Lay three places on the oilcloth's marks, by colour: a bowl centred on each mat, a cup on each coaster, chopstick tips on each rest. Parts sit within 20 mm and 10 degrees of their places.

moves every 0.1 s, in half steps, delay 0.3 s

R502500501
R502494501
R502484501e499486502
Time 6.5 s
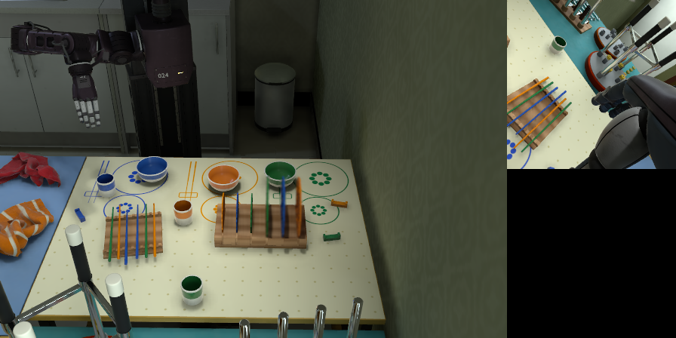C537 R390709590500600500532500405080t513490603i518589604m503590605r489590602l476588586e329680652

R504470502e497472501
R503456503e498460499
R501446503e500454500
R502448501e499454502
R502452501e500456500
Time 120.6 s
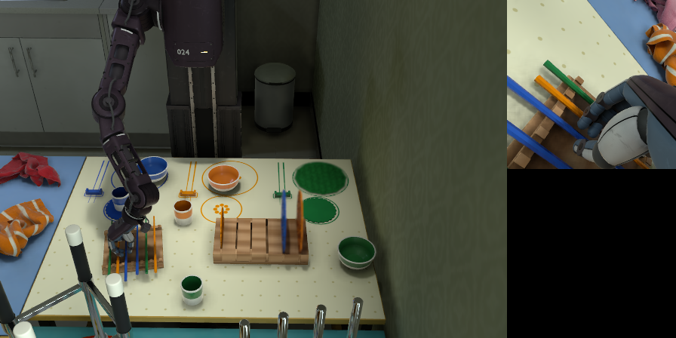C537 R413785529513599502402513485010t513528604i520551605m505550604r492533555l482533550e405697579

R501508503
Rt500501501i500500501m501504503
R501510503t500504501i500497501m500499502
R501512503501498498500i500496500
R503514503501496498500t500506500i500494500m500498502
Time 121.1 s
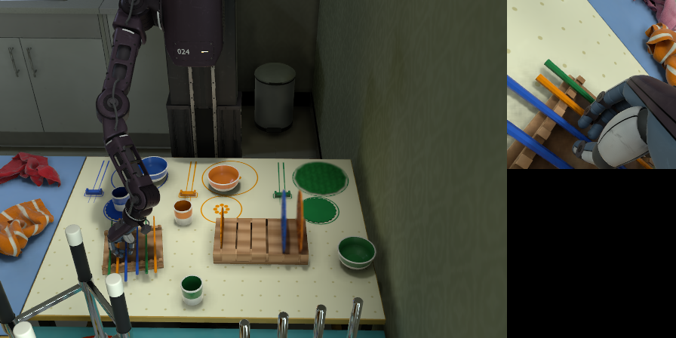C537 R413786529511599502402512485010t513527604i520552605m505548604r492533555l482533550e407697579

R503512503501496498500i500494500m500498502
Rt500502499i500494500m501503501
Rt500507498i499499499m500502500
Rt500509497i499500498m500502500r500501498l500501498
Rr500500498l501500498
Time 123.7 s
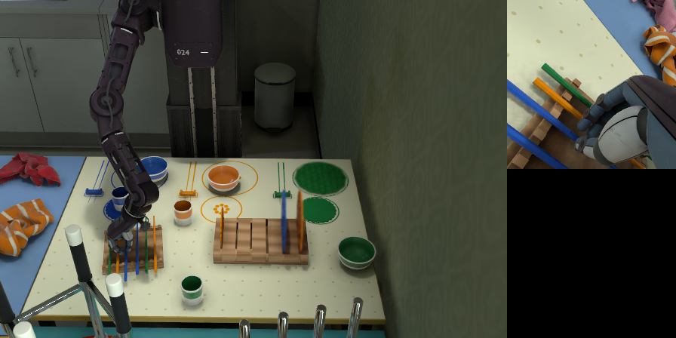C537 R413784529512599502402512485007t512530604i519550605m505550605r492535553l482534547e405696578

Rm500505503r500499501
Rr500499500l501499502
Rm500506503
R503508503498500510500m500507503
R505506504496498524500m500507503
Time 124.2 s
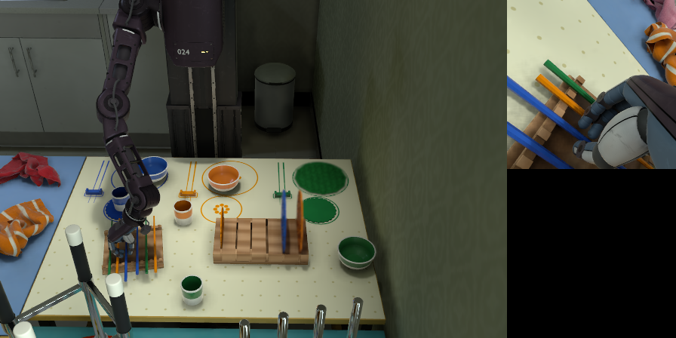C537 R413786529511599502402511486010t512527604i520551605m505549603r492534556l482534549e407697579

R507502503495498531500m500508504
R507502503495500531500
R505502502496502524500
R504502502497502516500
R501500503499500508500m501501500
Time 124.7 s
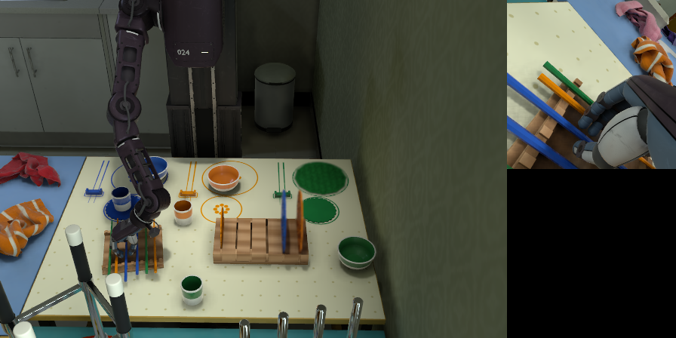C537 R413786529495600499401495485013t512527604i520551605m505554607r492534555l483533550e414700580

Rm501500499
R500498500m500497498
Rm500497498
Rm500497499
Rt500501500i500499500m500497499
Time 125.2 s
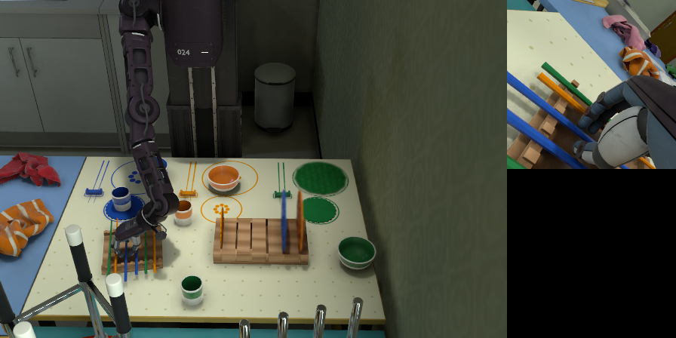C537 R413787529484599498402484486014t512527604i520551605m506555607r492534555l483533550e426703582

Rt500504500i500497500m500495500
R501500503500498500500m500495500
Rt500504500i500496500m500495500
R500498500500496500500t500504500i500496500m500495500
R502498501t500499500i500496500m500499500
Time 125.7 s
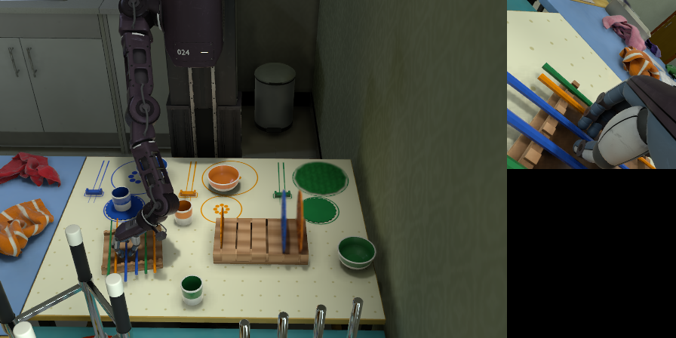C537 R413787529485599498402484486008t513529604i520550605m506550605r492534555l483533550e426703582

Rt500502499i500501500m499499499
Rt501506498i500500499m499498498r500500498l500500498
hold
Rt500505499i500498500r500500498l500500498
Rt500504499r500500498l500500498
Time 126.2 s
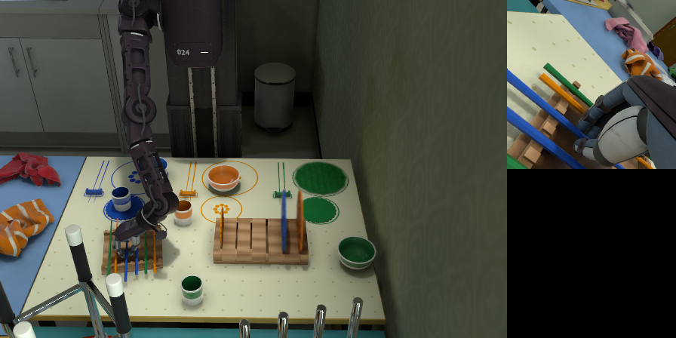C537 R413786529485599498403485484004t513530604i520547605m505547605r492534555l483533550e424703582

R502488501
R502472501i499498499r500501498
R502462501e452466475
R502458501e463456470
R501466503e476458474
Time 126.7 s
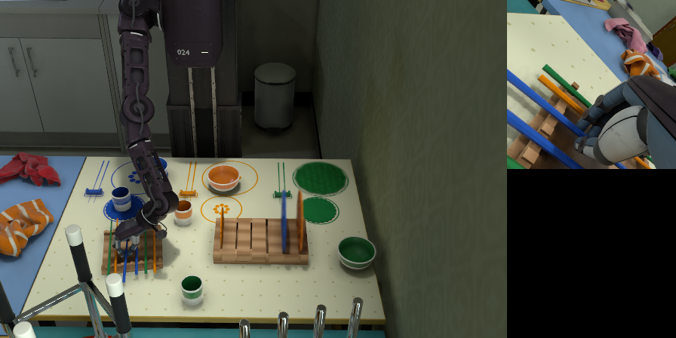C537 R413785529485599498403484484003t513531604i520548606m505547605r492533552l482533547e422702581

R501474503e487468481
R501486503e496482489
Re500494496
hold
hold
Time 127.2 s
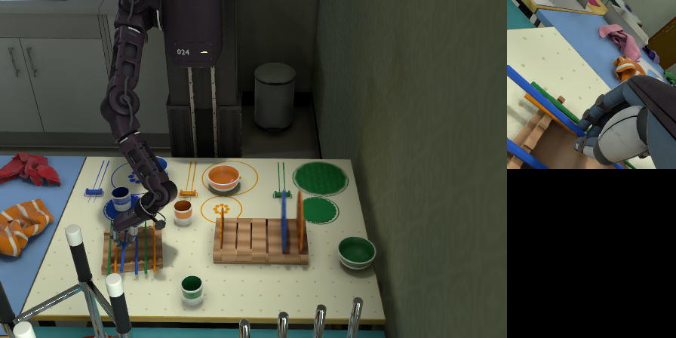C537 R413777529485599497403485484003t513531604i520548605m505547605r492534551l482533547e414693575

R494490519502484495500
R484482537504466486500
R473476551506452481500
R469474561510444478500
R469474565513440480500
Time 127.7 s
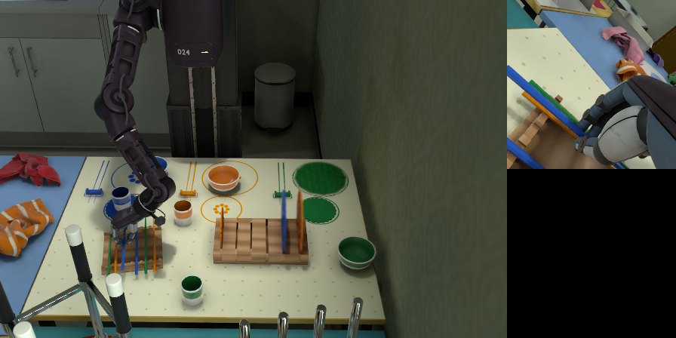C537 R412775531487599498404487476003t513531604i520548605m505547605r492534551l482533547e410690574

R473476567517438481500e392458542
R474482569518438484500e394478562
R472488569516436488500e398492577
R469496570515436491500e411498583
R469500571514434493500t499504499i500497499m500498500l500501499e423498584
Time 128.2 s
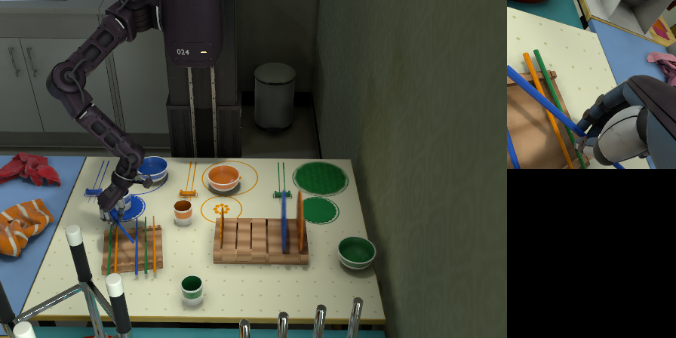C537 R405769547505600507428508431003t513531604i520548605m505547605r492534551l482533547e380676579

R469502571515434496500e437486573
R470502572514434498500e449482565
R472502573512434499500e456484566
R471502575509434500500e462488566
R470502572504434502500e466488568
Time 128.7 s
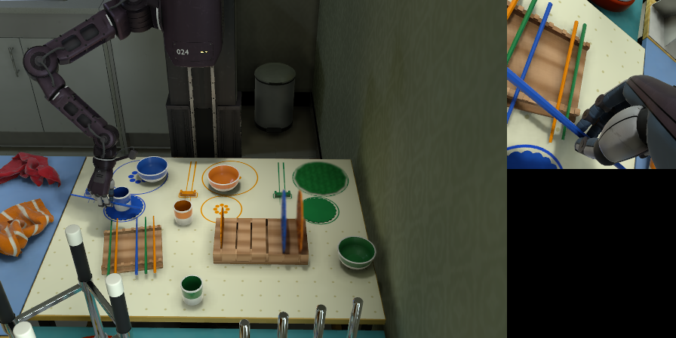C537 R396769566502597523479523405003t512531604i520547605m505547606r492534551l482534546e358674599

R470502574499434502500
R471502577496434500500
R471502577495434498500
R469502576493434497500e481480564
R470504574492434494500
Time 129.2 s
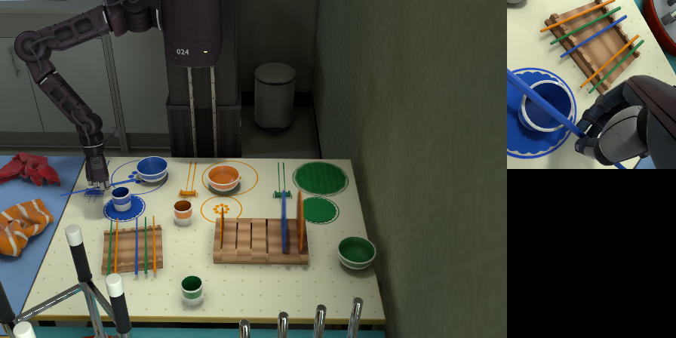C537 R388769586486596523537527411003t512531604i520547605m505547606r492534551l482534546e348670617

R468510573492434492500
R469516571493436490500
R469522570492436488500
R471528566492438483500e501514512
R472534564495440482500e504526506
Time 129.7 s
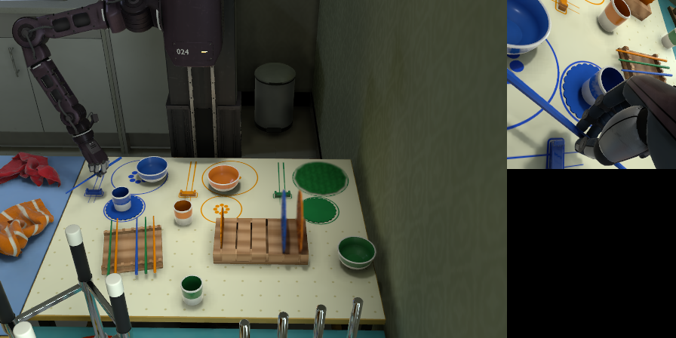C537 R379771605482598506583518447003t512531604i520547605m505547606r492534551l482534546e343665631

R474538559498444484500e508536492
R481542542499458488500e512542479
R488546527500472491500e515548476
R496544514502486496500
R500538504
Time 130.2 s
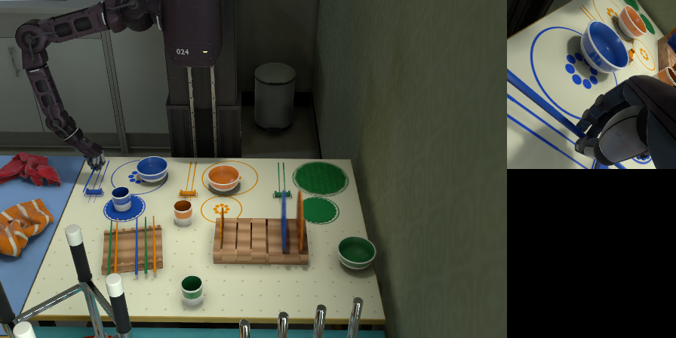C537 R371779621497600494600503496003t512531604i520547605m505547606r492534551l482534546e344669633

R503524499
R503512499t501505499i499499500
hold
hold
hold
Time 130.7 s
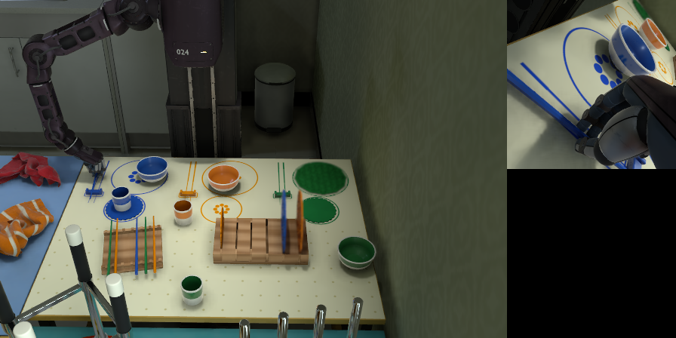C537 R370789624500600494600500505003t512531604i520547605m505547606r492534551l482534546e347679629

hold
hold
R502500496
hold
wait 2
R502498501t500502499i500499499m500499499
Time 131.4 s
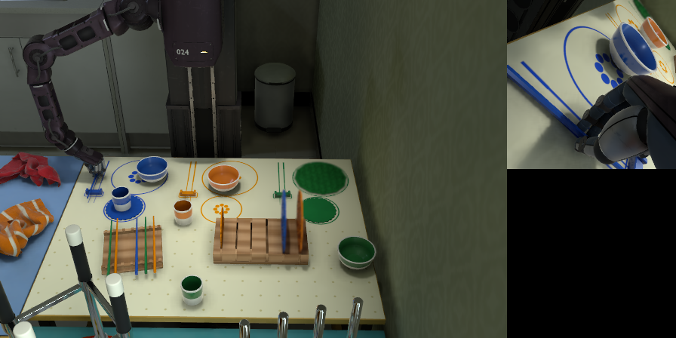C537 R370789624500600494600500505003t512531605i519548605m505547606r492534551l482534546e347680628

R502496501t500499500i500499500m500499500
Rt500498500i500502500m500502500
R501494498t500496500i500505500m500505500
R503480497t500491500i500510500m500510500r500500501l500500501
R510464498499504502500t500493500i500507500m500508500r500500502l500499502
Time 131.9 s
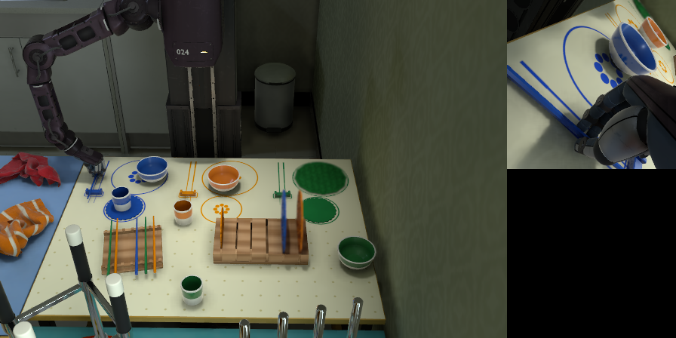C537 R370789624500600494600500505005t512530605i519548605m505547606r492534551l482534546e347679629

R526444496500516504500l500499502
R544432493502528510500r500500502l500499502
R561438490503538512500
R569452487503542512500r499500502l500500501
R576462486506544511500i501500500l500500501
